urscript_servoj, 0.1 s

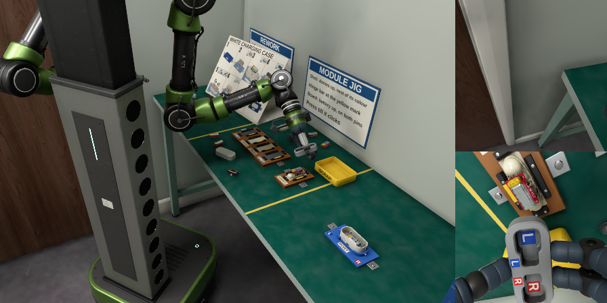R joints 57 -16 126 -48 -91 -89, 183 -564 904, 8 -38 -92, 87 48 -12, 26, tips 0 -22 129, 12 21 130, -12 22 130. L joints 1 -59 141 30 -21 81, 304 268 948, 67 47 -57, 58 -82 0, 126, tips 0 75 145, 12 -74 147, -12 -74 147. Torso joints 645. Base. Camera -815 -770 1551, 75 37 -55, 45 -89 1
servoj([0.9904, -0.2734, 2.2049, -0.8411, -1.5801, -1.5462]) # right
rq_move(202) # right
set_thumb([0.000, -0.022, 0.129]) # right
set_index([0.012, 0.021, 0.130]) # right
set_middle([-0.012, 0.022, 0.130]) # right
servoj([0.0169, -1.0227, 2.4599, 0.5192, -0.3740, 1.4183]) # left
rq_move(0) # left
set_thumb([0.000, 0.075, 0.145]) # left
set_index([0.012, -0.074, 0.147]) # left
set_middle([-0.012, -0.074, 0.147]) # left
set_torso([0.645])
set_base([0.000, 0.000, 0.0000])

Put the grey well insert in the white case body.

servoj([1.2291, -0.1774, 2.1086, -0.7891, -1.5242, -1.4079]) # right
rq_move(232) # right
set_thumb([0.000, -0.014, 0.125]) # right
set_index([0.012, 0.015, 0.128]) # right
set_middle([-0.012, 0.015, 0.128]) # right
servoj([0.0163, -1.0228, 2.4600, 0.5173, -0.3734, 1.4201]) # left
